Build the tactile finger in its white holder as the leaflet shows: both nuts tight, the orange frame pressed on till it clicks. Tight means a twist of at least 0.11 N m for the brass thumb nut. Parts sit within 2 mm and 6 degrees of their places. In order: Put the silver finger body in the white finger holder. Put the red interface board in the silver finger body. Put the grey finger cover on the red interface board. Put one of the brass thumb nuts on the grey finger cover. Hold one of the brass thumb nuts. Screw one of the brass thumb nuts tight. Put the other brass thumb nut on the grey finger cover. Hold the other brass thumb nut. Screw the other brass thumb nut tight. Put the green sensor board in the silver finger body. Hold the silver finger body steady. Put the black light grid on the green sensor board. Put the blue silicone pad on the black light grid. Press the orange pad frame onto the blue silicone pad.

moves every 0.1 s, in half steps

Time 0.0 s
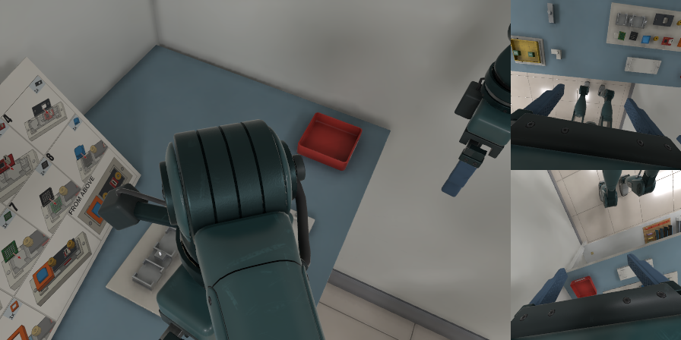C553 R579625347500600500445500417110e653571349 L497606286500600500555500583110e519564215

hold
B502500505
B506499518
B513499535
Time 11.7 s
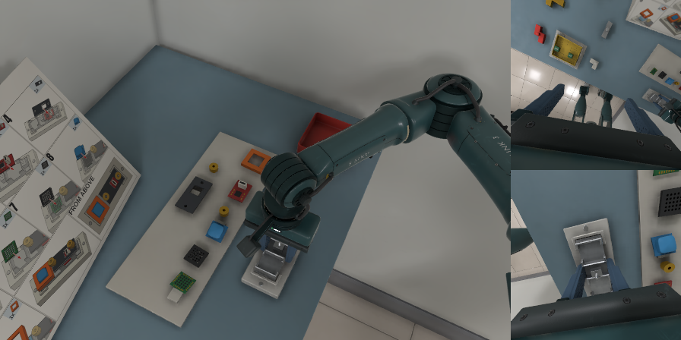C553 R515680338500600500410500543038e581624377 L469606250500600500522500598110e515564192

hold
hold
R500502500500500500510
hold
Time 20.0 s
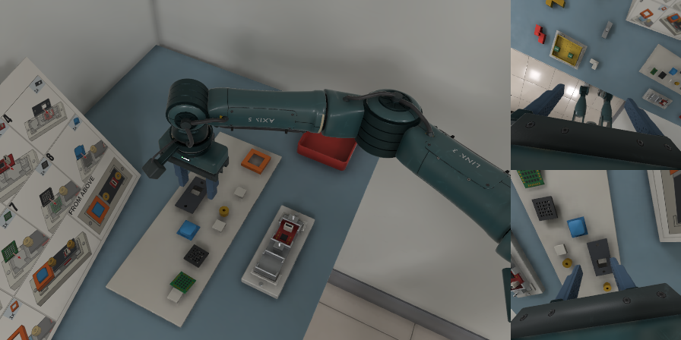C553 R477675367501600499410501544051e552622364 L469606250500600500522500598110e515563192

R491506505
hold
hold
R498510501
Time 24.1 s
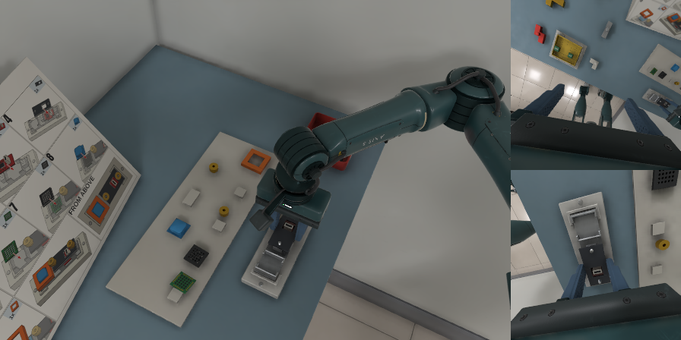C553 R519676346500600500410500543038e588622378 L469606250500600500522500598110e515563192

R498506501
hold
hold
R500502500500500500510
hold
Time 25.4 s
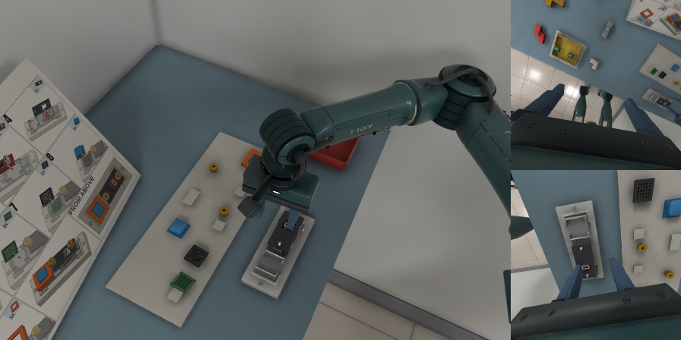C553 R512670350500600500406500534048e582621377 L469606250500600500522500598110e515564192

R413514538500462500500
R414516537501462502500
R428520531501466502500
R447522523501474502500
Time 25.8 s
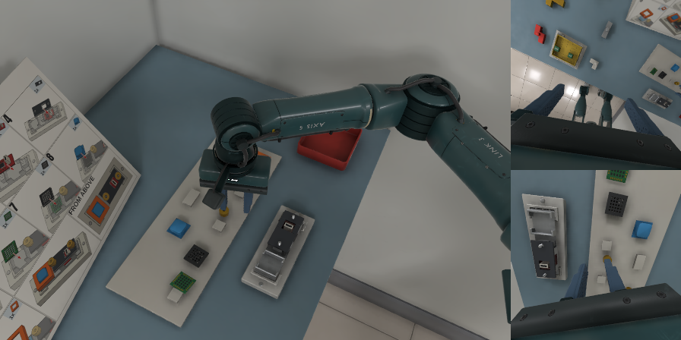C553 R494673356501600499400501509031e568622373 L469606250500600500522500598110e515564192

R471520515501484502500
R489512506501492502500
hold
hold
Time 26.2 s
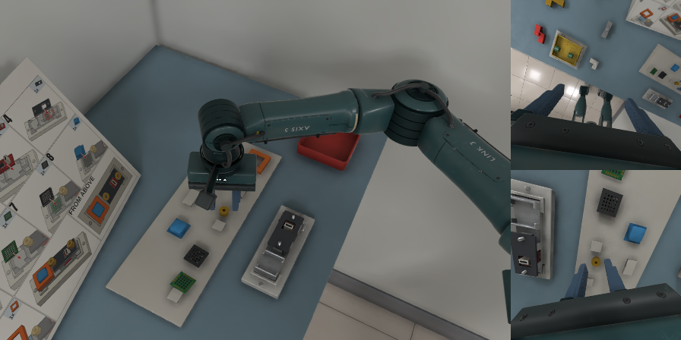C553 R490675358500600500400500501031e565623371 L469606250500600500522500598110e515564192

hold
R500508503
R500518503
R500522503
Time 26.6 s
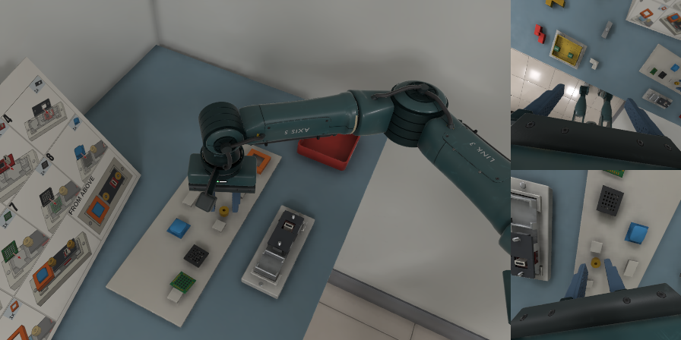C553 R490678358500600500400500501031e565624371 L469606250500600500522500598110e515564192

R500520500
R500516500
R500512500
hold
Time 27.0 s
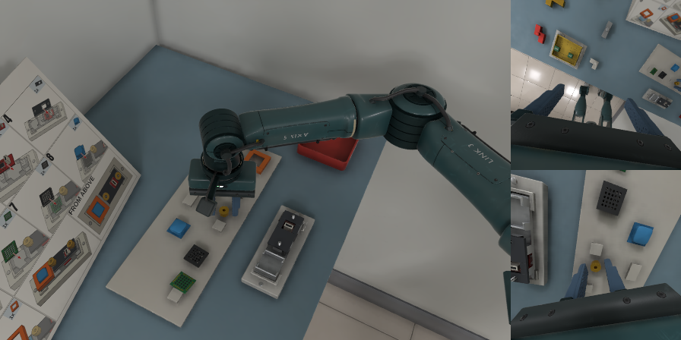C553 R490681358500600500400500501031e565625371 L469606250500600500522500598110e515564192

hold
R500500500500500500469
hold
hold
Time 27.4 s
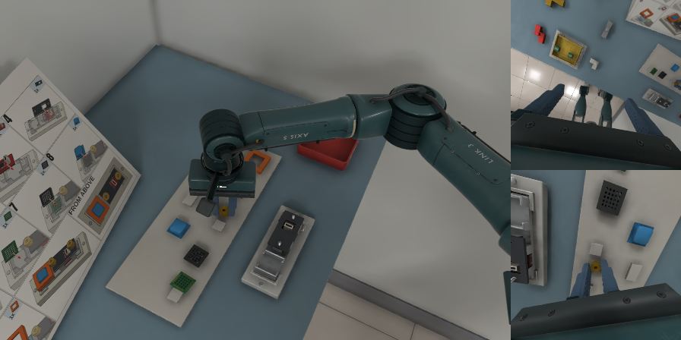C553 R490681358500600500400500501018e565625371 L469606250500600500522500598110e515564192

hold
hold
hold
R500480500
R503462498500498500500
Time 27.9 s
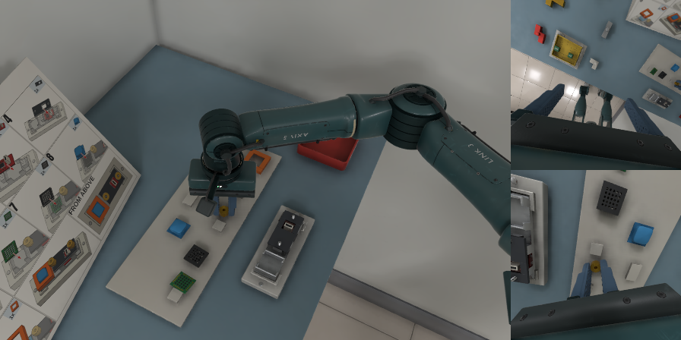C553 R490680358500600500400500501018e565625371 L469606250500600500522500598110e515564192

R514460489500482500500
R530470477500462500500
R546478464500438500500
R558482454500422500500
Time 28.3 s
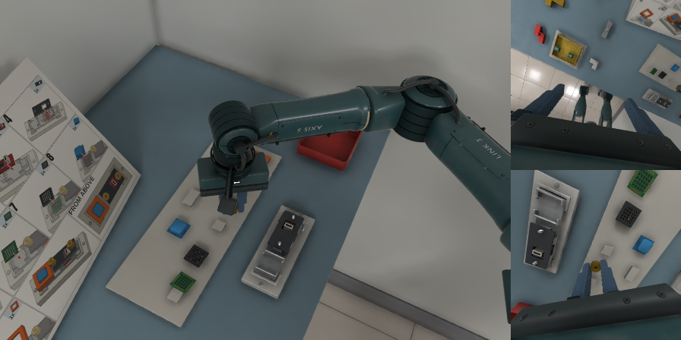C553 R496673354499600500403499475018e570622373 L469606250500600500522500598110e515564192

R563488451499412498500
R561490452499412498500
R560492453499414498500e533488510
R555494457499420498500
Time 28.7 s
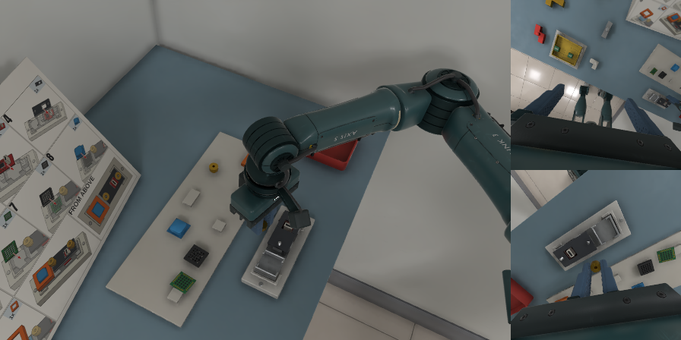C553 R509670344500600500437500422018e578621376 L469606250500600500522500598110e515564192

R541502468500440500500
R527510479500462500500
R513508490499482498500
hold
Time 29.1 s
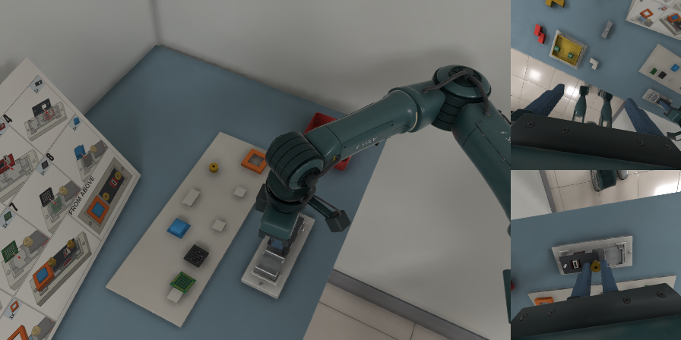C553 R516671340500600500465500406018e582621377 L469606250500600500522500598110e515564192

R500500500
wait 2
R498502501
R498506501
R500508500
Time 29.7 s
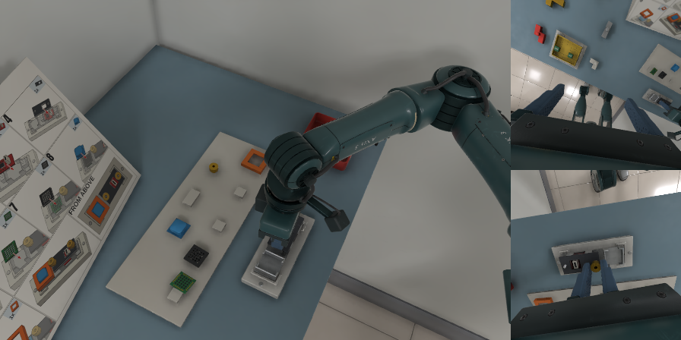C553 R516671340500600500465500406018e582621377 L469606250500600500522500598110e515564192

R500508500
R500506500
R500504500501502502500
R500502500501514502500
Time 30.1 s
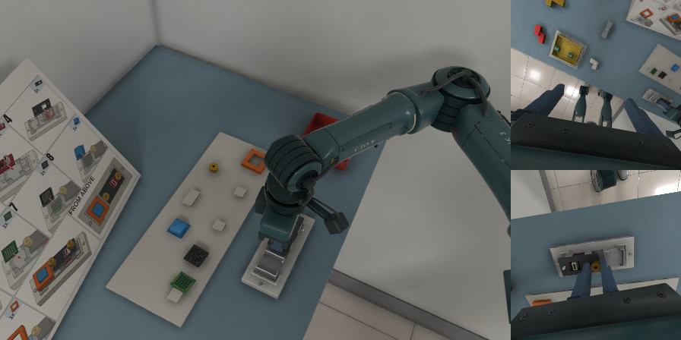C553 R516673340500600500464500407018e582621377 L469606250500600500522500598110e515564192

R500502500500530500500
R500502500499564498500
R500502500500594500500
R500502500500608500500
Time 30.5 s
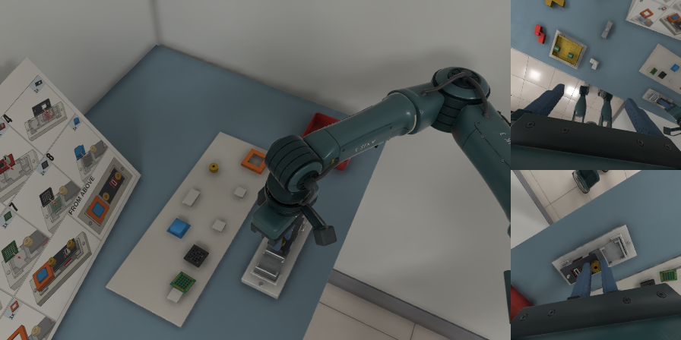C553 R516673340500600500429500430018e582621377 L469606250500600500522500598110e515564192

R500502500500610500500
R500502500499610498500
R499502498499610498500e497496500
R499502498500610500500
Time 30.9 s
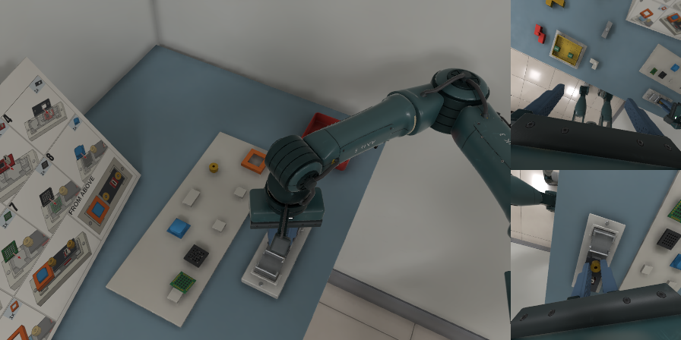C553 R516673340500600500400500502018e582622377 L469606250500600500522500598110e515564192

R499502498500612500500
R498502501500612500500
R498502501499610498500
R498502501500610500500
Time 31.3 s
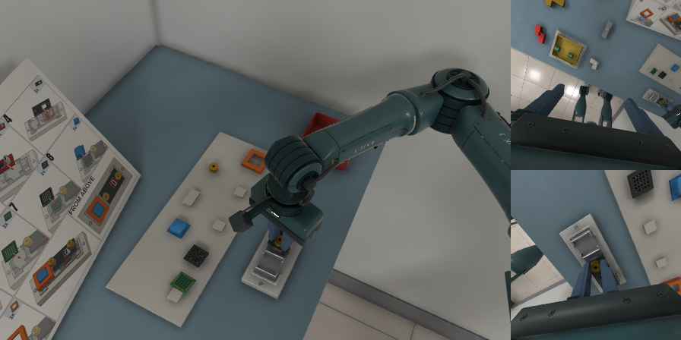C553 R516673340500600500433500574018e582622377 L469606250500600500522500598110e515564192

R498502501500610500500
R498502501500610500500e500498500
R498502501500610500500
R498502501500610500500
